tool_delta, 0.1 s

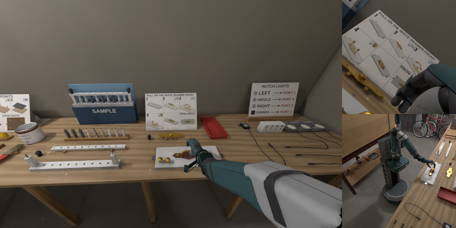R 107 514 460, -11 86 50, -8 -51 85, 30, tips 15 24 124, 21 69 125, 4 69 125. Base. Head 12 31. Camera 1451, 0 52 86, 100 0 0

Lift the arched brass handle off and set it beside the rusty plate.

R500496517500501501491t500504500i500496500m500495500 B500500500 E500501
